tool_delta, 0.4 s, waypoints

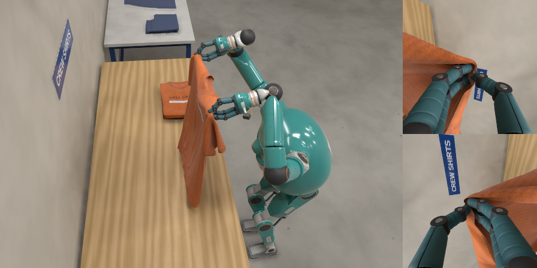R 11 913 1390, -93 34 -11, 34 94 5, 0, tips 0 -4 145, 12 3 147, -12 4 147. L 70 909 996, -94 32 -13, -32 -95 -5, 0, tips 0 8 145, 12 -4 147, -12 -3 147. Base. Camera 2375, 2 72 70, 100 -3 0

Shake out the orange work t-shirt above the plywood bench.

R500417528499500500500t500529480i500476486m500475486 L500583529501500500500t500471481i500524486m500523486 B500500500
